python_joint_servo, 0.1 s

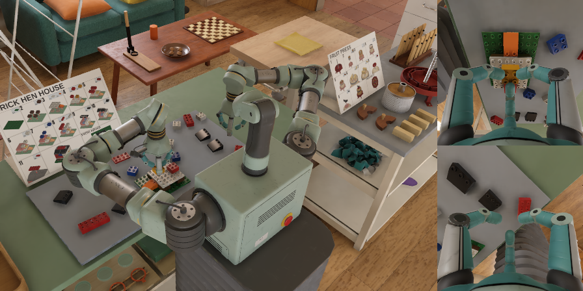R joints 104 64 -97 122 -118 111 14, 402 -315 951, 0 1 -100, -99 -13 0, 32, tips 0 -24 133, 21 12 133, -21 12 133. L joints 86 16 -79 108 -135 125 77, 427 17 935, 0 1 -100, 87 50 1, 22, tips 0 20 132, 17 -9 133, -16 -9 133. Torso joints 316. Base. Camera -456 632 1965, 53 -54 -65, -68 -73 6
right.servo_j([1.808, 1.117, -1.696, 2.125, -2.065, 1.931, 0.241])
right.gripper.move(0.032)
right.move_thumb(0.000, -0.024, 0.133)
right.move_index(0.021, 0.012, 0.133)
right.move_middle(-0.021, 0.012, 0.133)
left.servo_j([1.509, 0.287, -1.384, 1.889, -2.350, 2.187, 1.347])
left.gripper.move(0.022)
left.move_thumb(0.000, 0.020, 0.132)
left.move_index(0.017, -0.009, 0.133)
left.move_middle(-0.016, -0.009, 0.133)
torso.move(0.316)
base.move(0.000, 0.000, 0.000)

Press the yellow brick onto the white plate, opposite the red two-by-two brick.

right.move_index(0.021, 0.012, 0.132)
left.servo_j([1.502, 0.286, -1.384, 1.886, -2.347, 2.179, 1.340])
left.gripper.move(0.007)
left.move_thumb(0.000, 0.011, 0.127)
left.move_index(0.003, -0.002, 0.123)
left.move_middle(-0.002, -0.001, 0.122)
